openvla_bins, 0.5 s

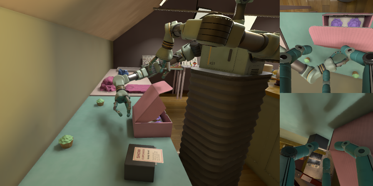R -82 118 852, 24 82 -52, 97 -15 21, 40, tips 0 -28 147, 24 14 146, -24 14 147. L 110 -118 861, -22 83 52, 53 55 -64, 71, tips 0 43 147, 37 -22 147, -38 -22 146. Base. Camera 480, 4 -95 -30

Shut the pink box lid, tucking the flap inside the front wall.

128 128 128 128 128 128 71 128 128 128 128 128 128 128 128 128 129 130 134 127 130 124 127 128 128 128 128 128 128 128 128 128 128 128 128
